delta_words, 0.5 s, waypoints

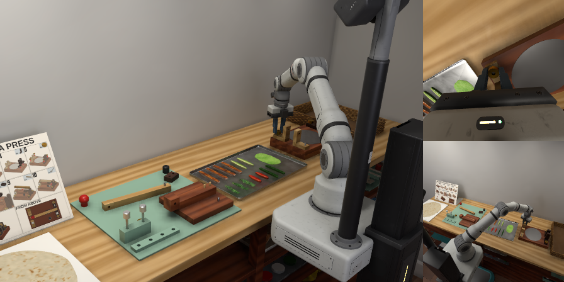R 339 808 2020, 0 100 1, 93 0 37, 25. Base. Camera 890, 2 40 92, 100 -4 0

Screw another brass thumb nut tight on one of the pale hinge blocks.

R up 1 near 1 ccw 6 open 15 B500500500
